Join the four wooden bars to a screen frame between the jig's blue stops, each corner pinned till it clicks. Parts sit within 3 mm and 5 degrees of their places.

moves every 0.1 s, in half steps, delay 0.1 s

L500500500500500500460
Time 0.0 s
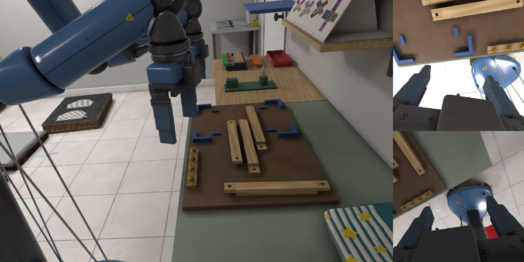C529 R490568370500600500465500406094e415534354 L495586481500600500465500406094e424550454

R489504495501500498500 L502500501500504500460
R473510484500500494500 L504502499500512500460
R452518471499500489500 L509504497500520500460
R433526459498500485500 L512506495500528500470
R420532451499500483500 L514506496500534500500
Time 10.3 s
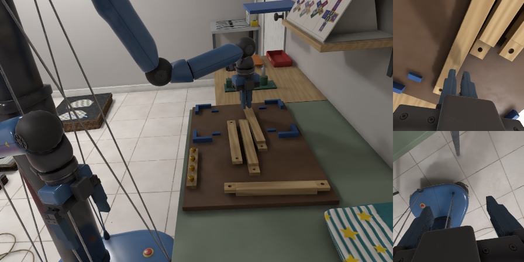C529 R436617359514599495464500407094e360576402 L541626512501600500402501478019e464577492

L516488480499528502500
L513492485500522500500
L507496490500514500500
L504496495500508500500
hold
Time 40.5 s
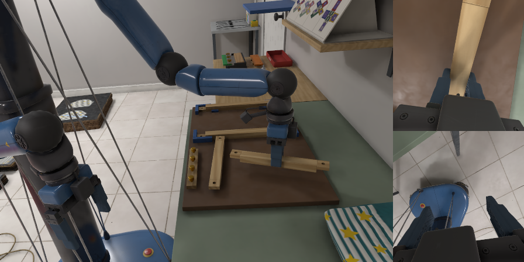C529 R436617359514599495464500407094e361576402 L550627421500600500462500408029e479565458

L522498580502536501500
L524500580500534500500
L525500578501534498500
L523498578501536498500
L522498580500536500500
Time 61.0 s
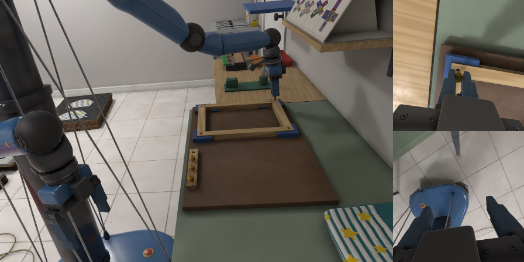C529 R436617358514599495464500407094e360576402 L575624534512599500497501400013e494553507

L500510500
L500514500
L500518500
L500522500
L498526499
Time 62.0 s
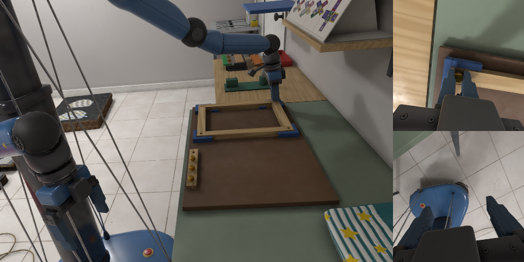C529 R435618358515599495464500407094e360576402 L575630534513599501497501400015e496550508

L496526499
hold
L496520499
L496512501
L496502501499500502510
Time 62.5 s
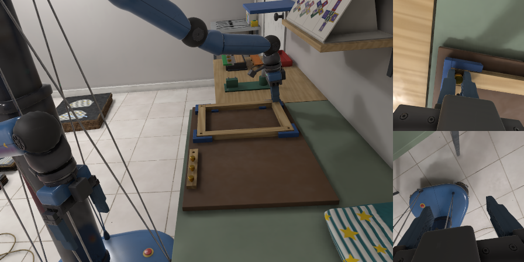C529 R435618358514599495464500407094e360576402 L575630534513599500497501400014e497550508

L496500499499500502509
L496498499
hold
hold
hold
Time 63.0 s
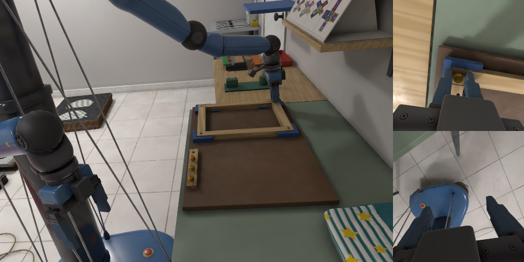C529 R436617359514599495464500407094e361576402 L575630534512599500497500400023e495552508

L502498501
L500486500501500504500
L500474500500500506500
L500478500499500510500
L498490499500500513500
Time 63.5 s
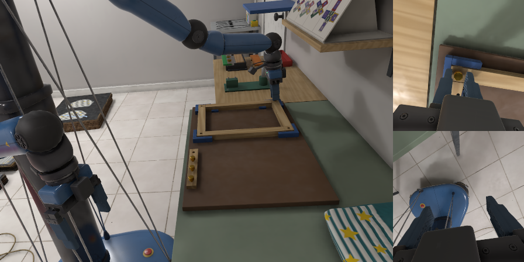C529 R436617359514599495464500407094e361576402 L575627534509600500497501400023e496551508

L498498499500500508500
L498500499499500504500
hold
L500500500500500500477
hold
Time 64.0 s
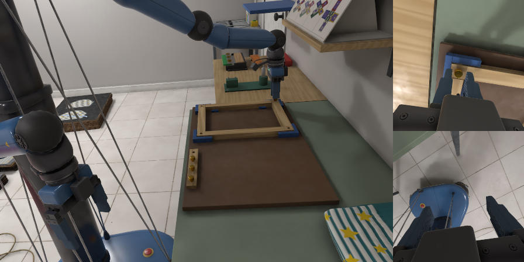C529 R436617359514599495464500407094e360576402 L575626534503600500497500400023e501544509

hold
hold
hold
hold
hold
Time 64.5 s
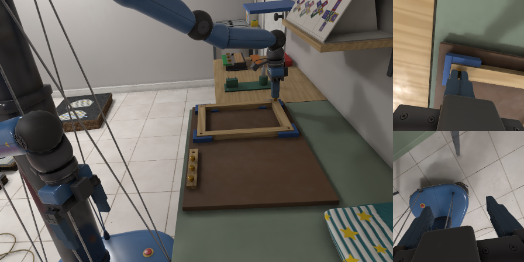C529 R436617359514599495464500407094e360576402 L575626534503600500497500400000e501544509

L500506500
L500514500
L500518500
L498524499
L498528499
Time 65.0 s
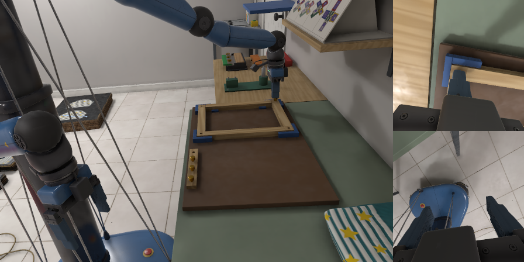C529 R436617358514599495464500407094e361576402 L575627534504600500497500400000e503541510

L496532499e515472505
Le508484502
hold
hold
L502512501e472548490
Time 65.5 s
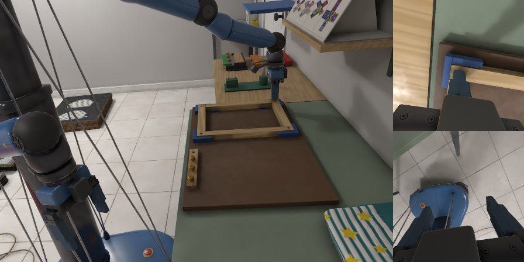C529 R435618358515599495464500407094e360576402 L574628534503600500497500400000e507533511

L500500500e458576486
L499488498e462562487
L486484483e458562479
L468486466501500498500e446576471
L455492453501500498533
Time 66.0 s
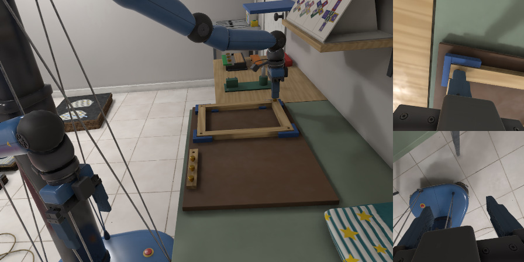C529 R437617359514599495464500407094e361576402 L574627533503600500497500400000e499548508

L443496439
L432502426501500498500
L430504421
L428502420499500498500
L426500420
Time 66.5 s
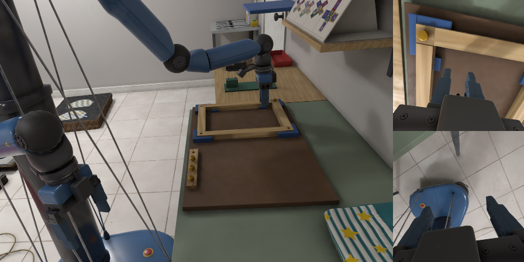C529 R436617359514599495464500407094e360576402 L558626516505600501497501400033e478569496

L426500420
L428500420500500500500
L428502420499500498500
L428502420
L428500420
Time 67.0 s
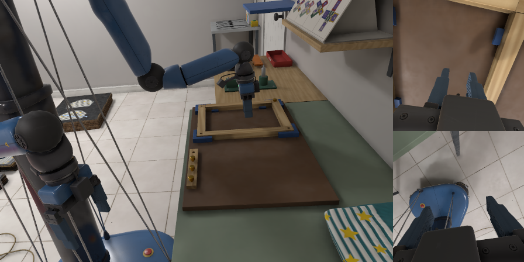C529 R436617358514599495464500407094e361576402 L539626494508600500497501400033e456580486

L427500422500500500500
L429502423499500498500
L430502421
L430500421
L430500421501500498500
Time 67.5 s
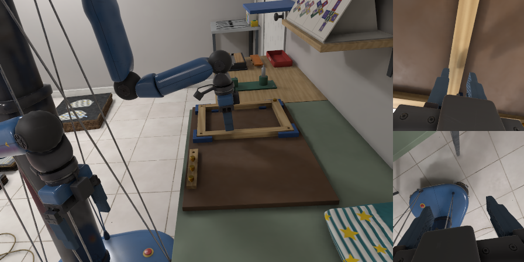C529 R436617358514599495464500407094e361576402 L519626472509600500497500400033e436583483

L430502421
L428502420498500499500
L431500423498500499500
L434500426498500499500
L439500430498500499500
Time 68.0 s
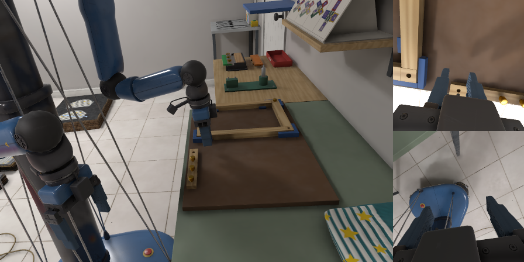C529 R436617359514599495464500407094e361576402 L499626450511599501497501400033e424583487

L451502446498500499500
L469500464
L487500481
hold
hold
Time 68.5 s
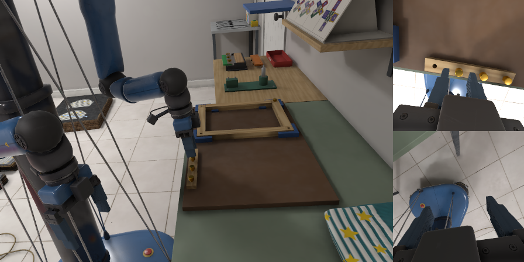C529 R436617358514599495464500407094e361576402 L488626438512599500497500400033e423583490

L500502500
L500512500
L500520500
L500524500
L500522500
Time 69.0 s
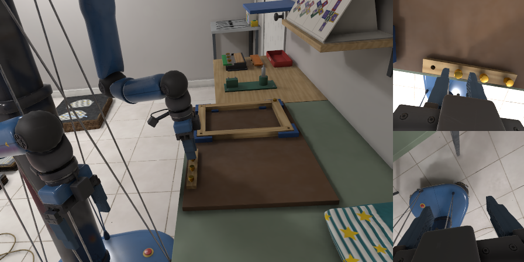C529 R436617359514599495464500407094e360576402 L488628438512599500497500400033e423583490

L500512500
hold
hold
L500500500501500498467
hold
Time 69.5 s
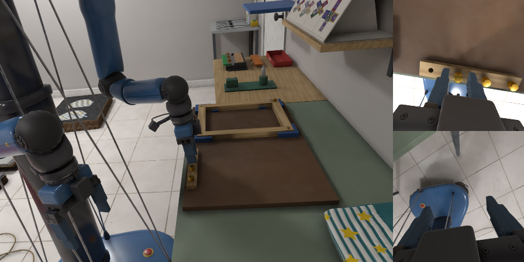C529 R436617359514599495464500407094e360576402 L489631437512599500497500400033e422583490

hold
hold
hold
hold
hold
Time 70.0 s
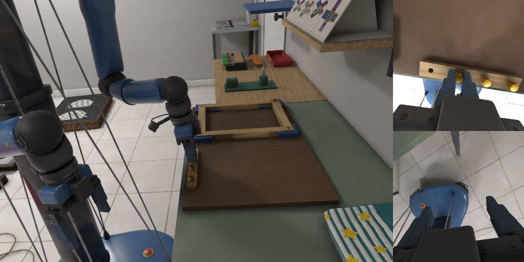C529 R436617359514599495464500407094e360576402 L489631437513599500497500400014e422583491

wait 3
L500480500
L504462501
L528460510
L554468522
L578482533
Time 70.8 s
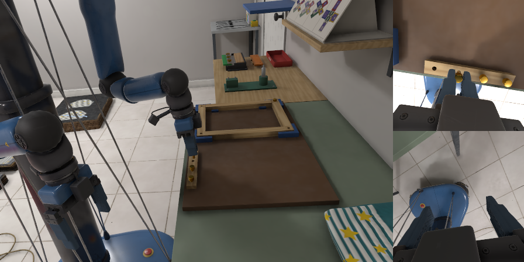C529 R436617359514599495464500407094e361576402 L491625438512599500497500400014e424583489

L591494539
L596500541
L596500541
L596500541
L596498541
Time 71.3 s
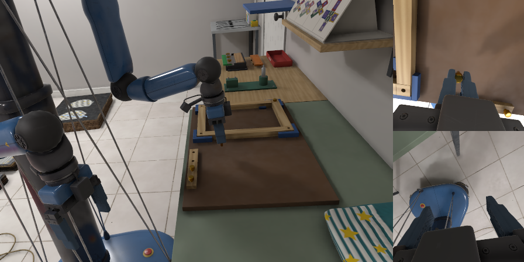C529 R436617359514599495464500407094e360576402 L515623449512599500497500400013e437583481

L596498541
L598500542
L597500539
L597498539
L596498541
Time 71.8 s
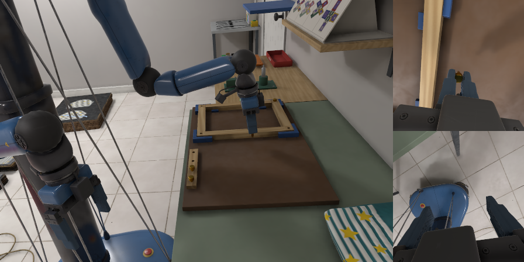C529 R436617359514599495464500407094e360576402 L542623460512599500497500400013e458579478

L594498540
L591500537
L585500536
L565502527
L543504517
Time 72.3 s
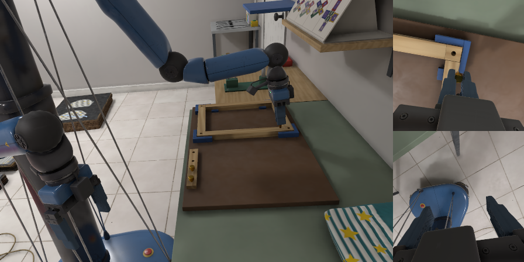C529 R436617359514599495464500407094e360576402 L567623472512599500497500400013e480568479

L521502508
hold
hold
hold
hold
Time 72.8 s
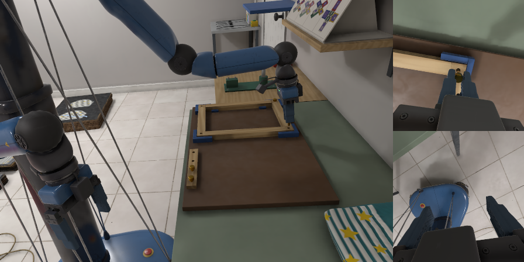C529 R436617359514599495464500407094e360576402 L573624474512599500497500400013e486564480

hold
L500506500
L500510500
L500514500
L500520500
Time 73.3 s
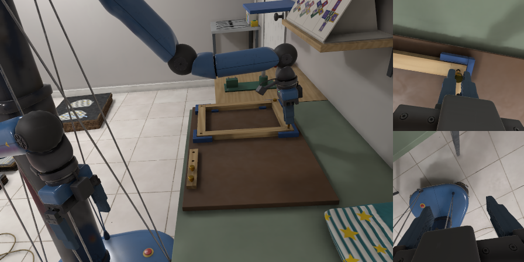C529 R436617359514599495464500407094e361576402 L573625474512599500497500400013e486564480

L500524500
L500524500
L498528499
L498528499
L498528501499500502500
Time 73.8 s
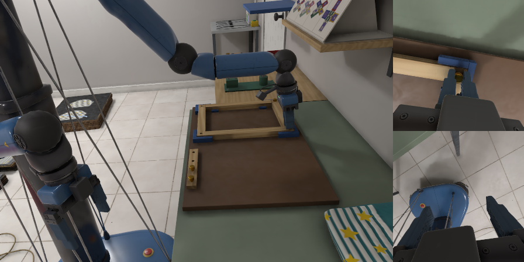C529 R436617358514599495464500407094e361576402 L573630474513599500497501400014e486564480

hold
hold
L498508499
L498500499499500502513
L498498499
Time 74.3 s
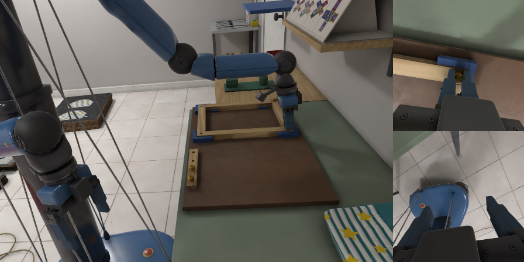C529 R436618358514599495464500407094e360576402 L573630474513599500497500400014e486564480

hold
hold
hold
hold
L500498500
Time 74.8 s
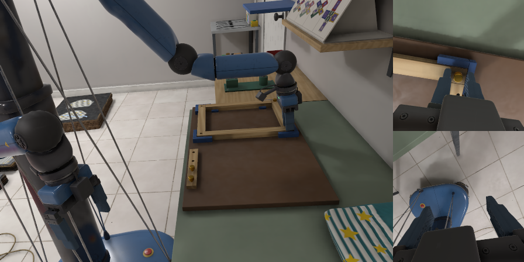C529 R436617358514599495464500407094e361576402 L573630474513599500497500400027e486564480

L500488500
L494478498500500500506
L470480483
L441486466
L419494455
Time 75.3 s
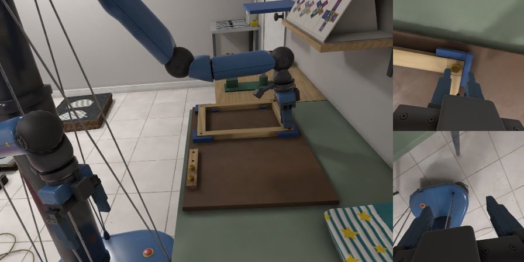C529 R436617359514599495464500407094e361576402 L568627471513599500497500400027e483566479

L409498448
L405500447
L403500446
L404502444
L404502444
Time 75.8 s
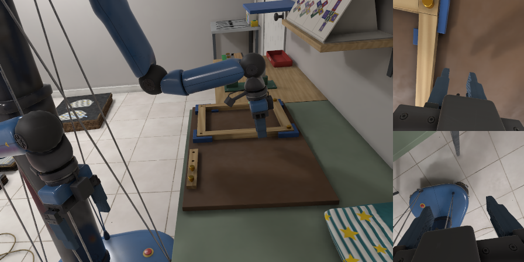C529 R436617358514599495464500407094e361576402 L543626457513599500497500400033e461578477

L405502447499500502500
L405500447
L406500445
L404502444
L404502444
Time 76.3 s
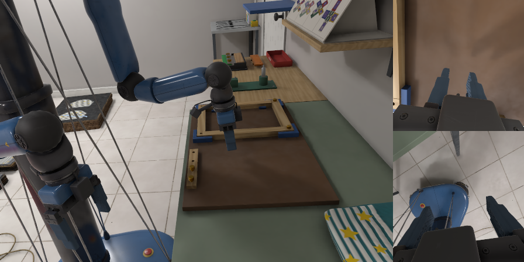C529 R436617358514599495464500407094e361576402 L517626442513599500497500400033e442583478

L406500445
L409500448
L416502452
L434502462
L454502472
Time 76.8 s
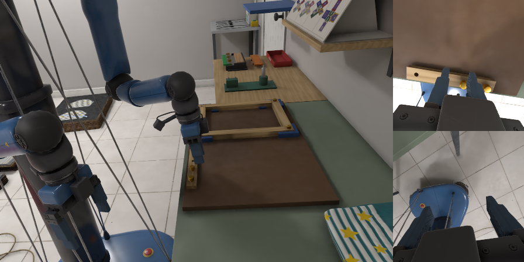C529 R436617359514599495464500407094e361576402 L493626428513599500497500400033e431584483

L475500484
hold
hold
hold
L501512498
